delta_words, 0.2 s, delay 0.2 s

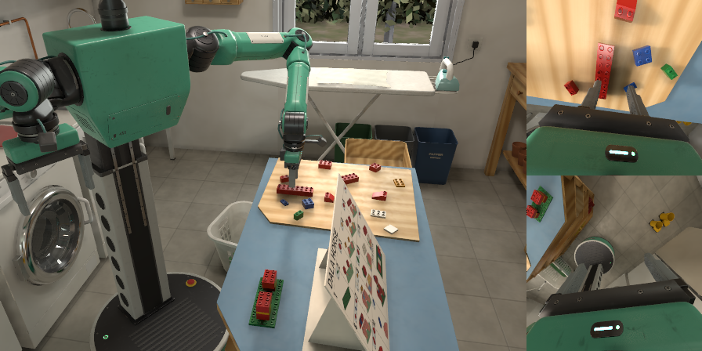R -385 427 673, 0 100 0, -71 0 -71, 110. L 91 761 1274, 0 100 0, -21 0 -98, 49. Base. Camera 840, -1 50 86, 100 2 0

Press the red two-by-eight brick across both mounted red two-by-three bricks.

R right 1 down 1 near 1 L right 8 down 18 away 27 tipaway 0 B500500500
